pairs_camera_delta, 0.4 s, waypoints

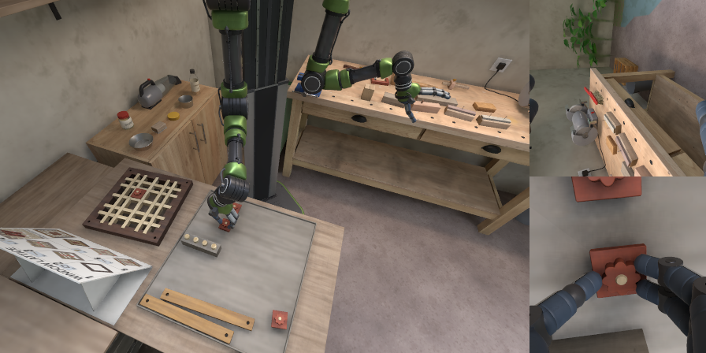R -153 176 958, 4 68 73, 94 22 -25, 27, tips 0 -22 146, 12 22 147, -12 22 147. L 689 -288 1042, 85 50 16, -43 50 75, 126, tips 0 75 145, 12 -74 147, -12 -74 147. Base. Camera 882, 4 -66 -75

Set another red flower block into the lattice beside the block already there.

R: position x=+0 y=+0 z=+1 grip=-18 thumb thumb_x=+0 thumb_y=+16 thumb_z=-6 index index_x=+0 index_y=-14 index_z=-5 middle middle_x=+0 middle_y=-13 middle_z=-5 | L: position x=-1 y=+0 z=+0 index index_x=+0 index_y=+0 index_z=+0 middle middle_x=+0 middle_y=+0 middle_z=+0 | base forward=+0 left=+0 turn_left=+0.0
